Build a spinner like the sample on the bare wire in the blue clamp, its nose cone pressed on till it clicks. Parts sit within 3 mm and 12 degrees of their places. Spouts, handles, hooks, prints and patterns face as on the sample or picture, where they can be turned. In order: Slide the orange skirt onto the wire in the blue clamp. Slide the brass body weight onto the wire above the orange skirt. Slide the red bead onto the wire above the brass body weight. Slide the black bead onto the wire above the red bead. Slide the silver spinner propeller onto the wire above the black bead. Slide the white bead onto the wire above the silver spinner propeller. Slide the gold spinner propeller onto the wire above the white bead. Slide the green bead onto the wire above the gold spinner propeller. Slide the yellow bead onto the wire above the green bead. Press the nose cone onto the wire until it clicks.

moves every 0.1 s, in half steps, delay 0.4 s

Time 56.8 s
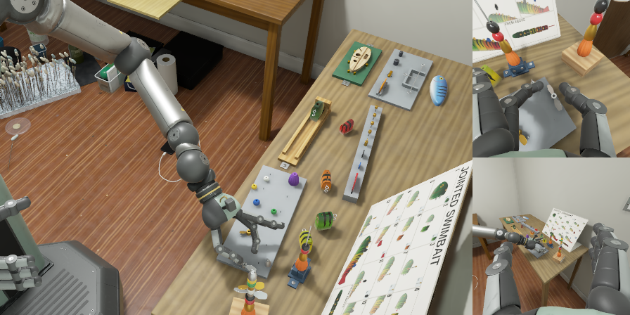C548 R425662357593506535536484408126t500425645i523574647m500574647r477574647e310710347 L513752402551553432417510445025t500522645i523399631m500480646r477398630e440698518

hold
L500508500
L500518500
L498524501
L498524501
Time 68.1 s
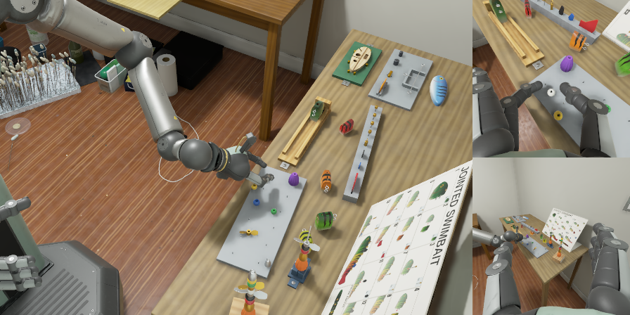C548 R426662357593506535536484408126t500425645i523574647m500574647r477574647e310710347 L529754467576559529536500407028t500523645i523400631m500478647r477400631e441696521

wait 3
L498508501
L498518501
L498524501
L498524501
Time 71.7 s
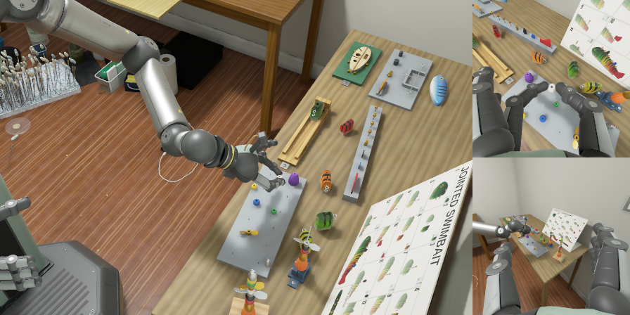C548 R426662357593506535536484408126t500425645i523574647m500574647r477574647e310711347 L535731443580559512515500401011t500516645i523409638m500488647r477409637e447695514

L519442416498526499500
L520444414498526501500
L519456416500522500500
L517476425500518500500e514490438
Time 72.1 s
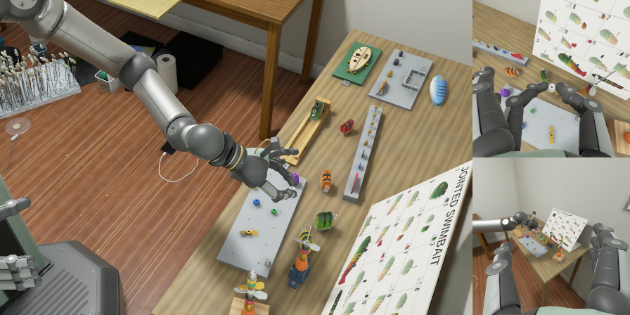C548 R425662357593506535536484408126t500425645i523574647m500574647r477574647e310710347 L540718424581559494493500400011t500516645i523409638m500488647r477409638e446700504

L513496442499512498500e511490456
L508514469499506498500e504496476
L501518489e500500492
L498510501e499500498
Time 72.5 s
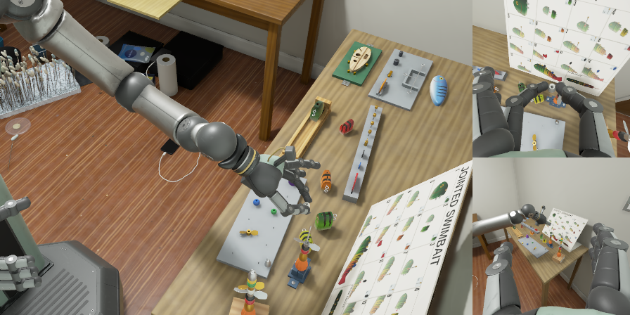C548 R425662357593506535536484408126t500425645i523574647m500574647r477574647e310710347 L544708406578559480475500403011t500516645i523409638m500488647r477409638e446702487

Le499500498
hold
hold
L500504500
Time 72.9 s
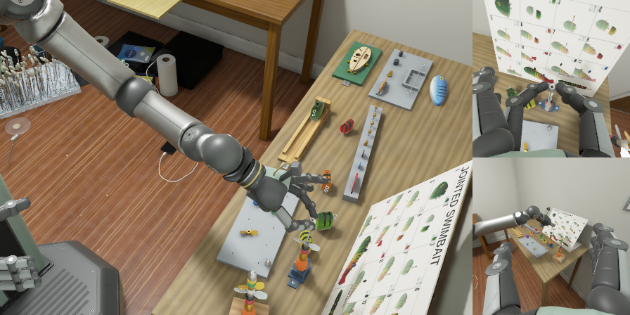C548 R425662357593506535536484408126t500425645i523574647m500574647r477574647e310710347 L546710399578558477471500404011t500516645i523409638m500488647r477409638e448701482

L500510500
L498512501
L499512502
L499516502
L499522502
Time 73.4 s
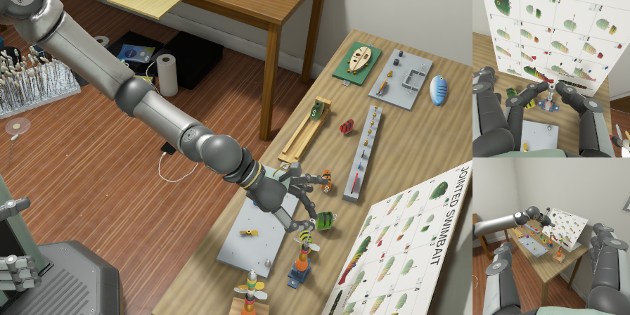C548 R425662357593506535536484408126t500425645i523574647m500574647r477574647e310710347 L546711399578558477471500404011t500516645i523409638m500488647r477409638e447701482

L498536501
L498548501e495504503
L499548502e495504503
L499540502e496504501
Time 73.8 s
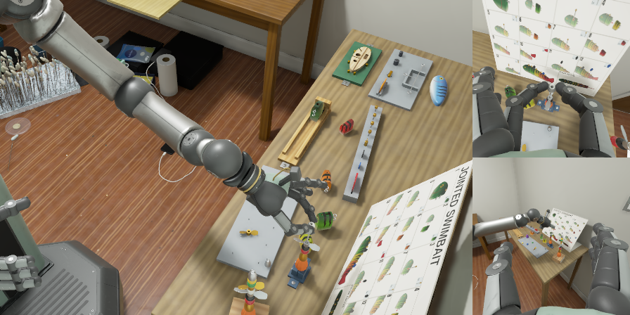C548 R425662357593506535536484408126t500425645i523574647m500574647r477574647e310710347 L546715399578558477471500404011t500516645i523409638m500488647r477409638e447702482

L498528501
L498516501
L498508501
hold
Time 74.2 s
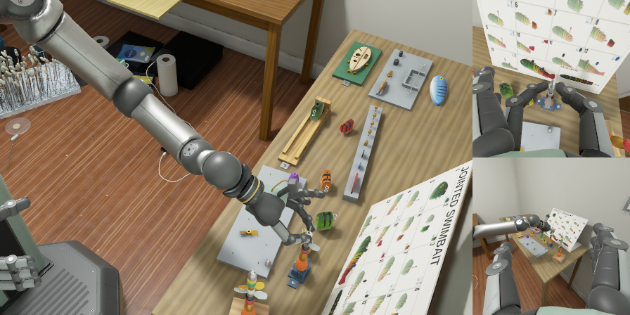C548 R425662357593506535536484408126t500425645i523574647m500574647r477574647e310710347 L546724399578558477471500404011t500516645i523409638m500488647r477409638e445703483

hold
hold
Lt500499500m500503499
Lt500499500m500501500
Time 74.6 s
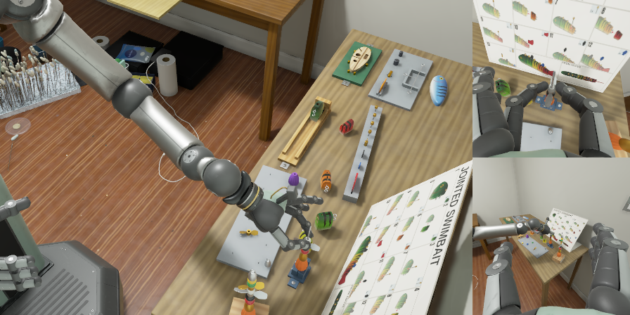C548 R425662357593506535536484408126t500425645i523574647m500574647r477574647e310710347 L546729399578558477471500404011t500516645i523409638m500488647r477409638e445703483

Lt500501500m500499500
hold
Lt500502500m500499500
Lm500499500
Lt500505500i500499500m500495500r500499500
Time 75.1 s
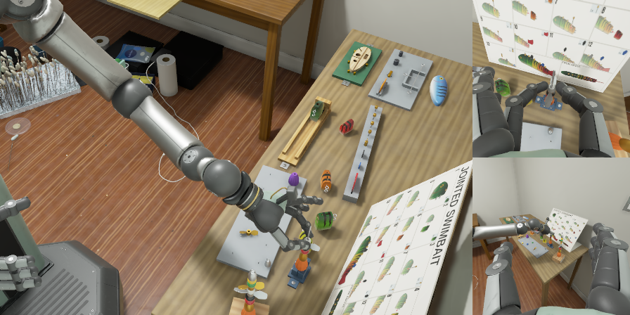C548 R425662357593506535536484408126t500425645i523574647m500574647r477574647e310710347 L546729399578558477471500404012t500516645i523409638m500487647r477409638e445703483

Lt500504500i500494496m500494500r500494496
Li500492494r500492494
Li500492494r500492494
Li500494495r500494495
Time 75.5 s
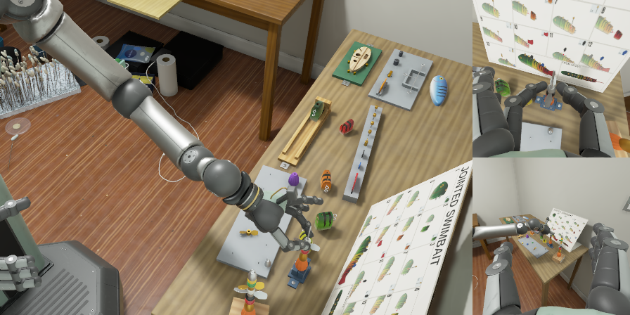C548 R425662357593506535536484408126t500425645i523574647m500574647r477574647e310710347 L546729399578558477471500404015t500518645i523409638m500486647r477409638e445703483

Lr500496497
L489496505i500498498
L473494509r500499499
L456498520i500499499
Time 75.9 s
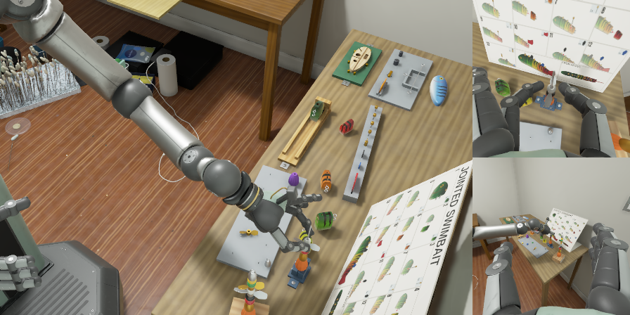C548 R425662357593506535536484408126t500425645i523574647m500574647r477574647e310710347 L546729399578558477471500404024t500521645i523400631m500480647r477400631e445703483

L439506533500496500500e482512548
L431522544499490498500e487506558
L432544556499482498500e494496555
L440556560499476496500e503490543
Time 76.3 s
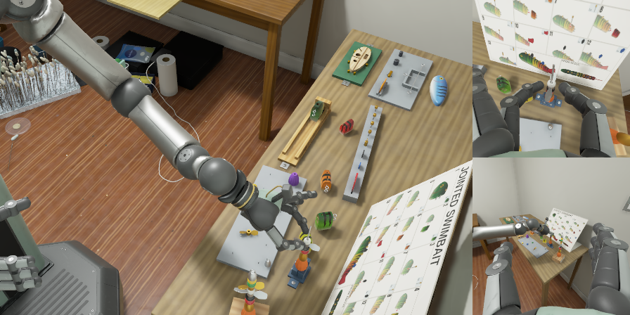C548 R426662357593506535536484408126t500425645i523574647m500574647r477574647e310710347 L543728400578558477471500404024t500522645i523398630m500480647r477398630e444704485

L442558561499472496500e511488526
L443560559499472496500
L448560553499474496500
L461554541501480496500
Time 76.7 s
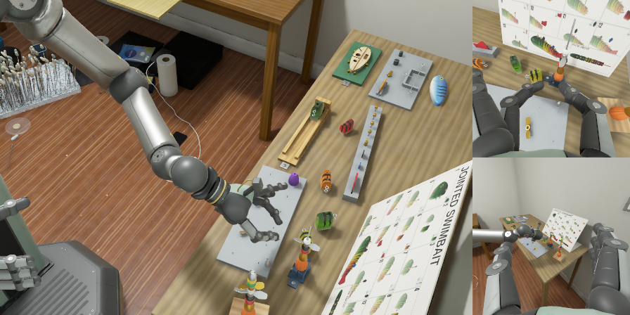C548 R425661357593506535536484408126t500425645i523574647m500574647r477574647e310710347 L528735410580557484481500402024t500522645i523398629m500480647r477398629e440705497

L479544522501486498500
L494530508
L498512501500496500500
hold
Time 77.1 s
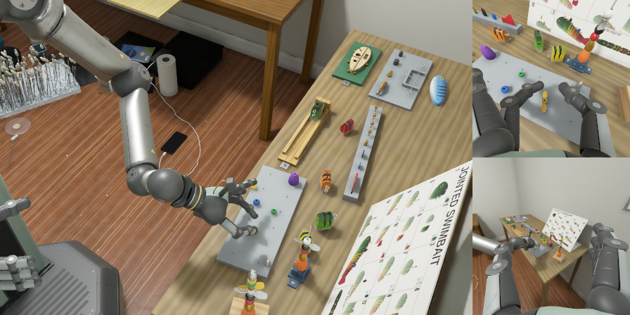C548 R425662357593506535536484408126t500425645i523574647m500574647r477574647e310711347 L516749423584555500500499400024t500522645i523398629m500480647r477398629e441705500

hold
hold
L500508500e501498498
L500520500
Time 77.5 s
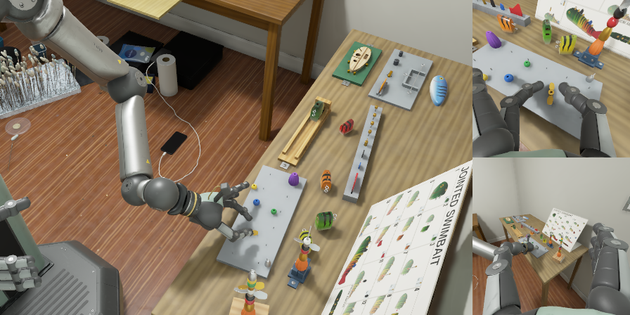C548 R425662357593506535536484408126t500425645i523574647m500574647r477574647e310711347 L516753424584554503504500400024t500522645i523398629m500480647r477398629e439706497

L501526502
L499526502
L498518501
L499514502
hold
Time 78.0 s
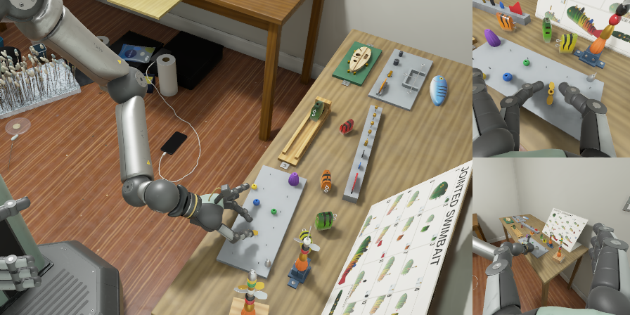C548 R425662357593506535536484408126t500425645i523574647m500574647r477574647e310710347 L516755424584554503504500400024t500522645i523398629m500480647r477398629e439706497

hold
L498500501
hold
Lt500498500m500503499
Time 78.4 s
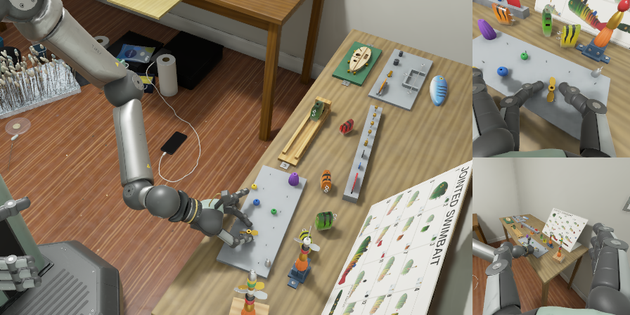C548 R425662357593506535536484408126t500425645i523574647m500574647r477574647e310710347 L516760424584554503504500400024t500521645i523398629m500480647r477398629e437708497

Lt500495500m500506499
Lm500506500
Lt500495500m500505500
Lt500494500m500505500
Lt500494500m500505500
Lt500493499m500505500
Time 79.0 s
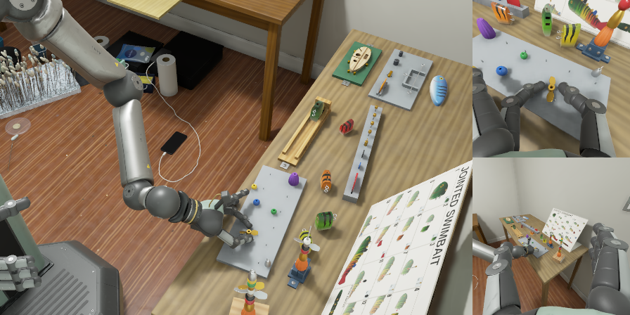C548 R425662357593506535536484408126t500425645i523574647m500574647r477574647e310710347 L516760424584554503504499400018t500520645i523398629m500485646r477398629e437708496

Lt500493499m500505500
Lt500496498m500504498r500501501
Lt500496498i500504504m500506497r500505504
Li500506505r500506505
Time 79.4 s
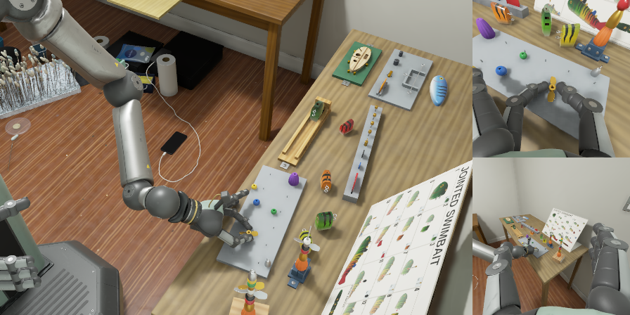C548 R425662357593506535536484408126t500425645i523574647m500574647r477574647e310710347 L516760424584554503504499400011t500517646i523398629m500489647r477398629e437708496

Lt500495498i500506505m500505498r500506505
Lm500504498r500505504
Li500504503r500505504
hold
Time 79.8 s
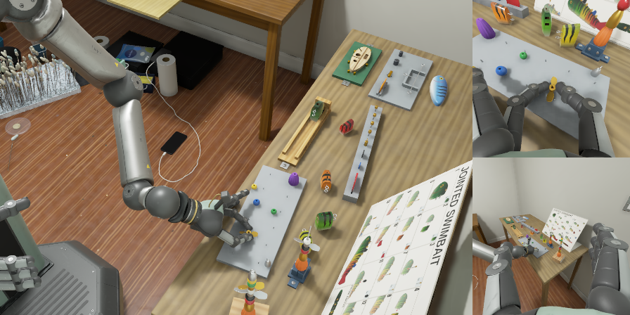C548 R425662357593506535536484408126t500425645i523574647m500574647r477574647e310710347 L516760424584554503504499400009t500516646i523399631m500490647r477400631e437708496

hold
Li500503502
hold
L499498502
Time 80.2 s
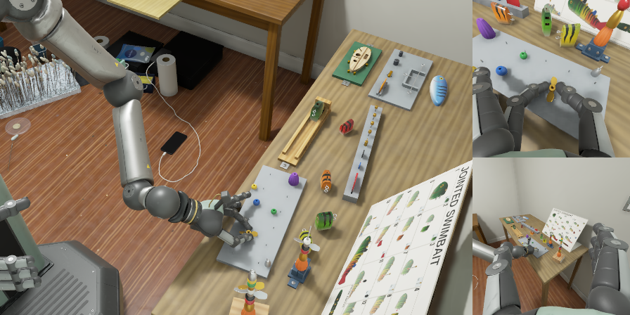C548 R425662357593506535536484408126t500425645i523574647m500574647r477574647e310710347 L516760424584554503504500400009t500516645i523407637m500490646r477406636e437708496

L499484502
L501466502
L505438497e526482505
L512420491500502500500e536474503
L526408481500508500500e535474505
L538406471500516500500e524478512
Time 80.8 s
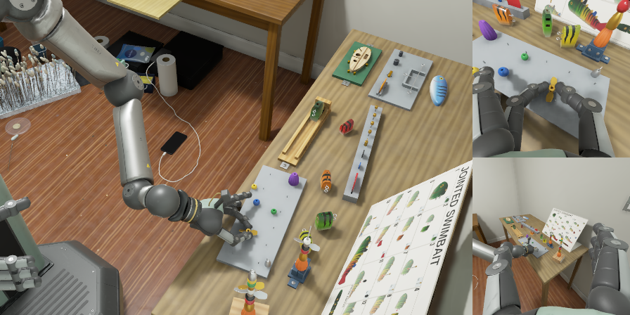C548 R425662357593506535536484408126t500425645i523574647m500574647r477574647e310710347 L516758424584554503504500400008t500515645i523408638m500489646r477407637e437708497

L544404465500520500500
L546406463500522500500
L545408461499526498500
L547408460499526498500
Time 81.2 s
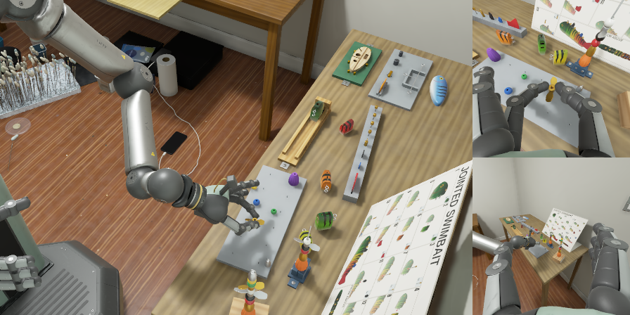C548 R425662357593506535536484408126t500425645i523574647m500574647r477574647e310710347 L520741421584555500500500400008t500515645i523408638m500489647r477408637e444703498

L550414462500524500500
L553422459500524500500e491516436
L554448456498520501500e500506432
L553476457498516499500
